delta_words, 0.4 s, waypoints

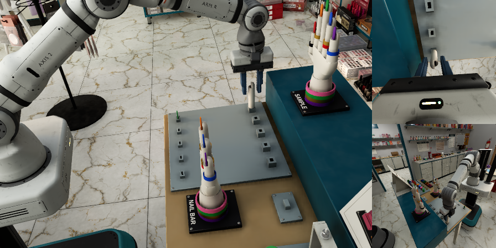R 128 570 895, 0 100 0, -100 0 -6, 32. Camera 649, -7 60 80, 99 12 0

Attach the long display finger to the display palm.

R right 1 down 2 tipaway 0 close 20
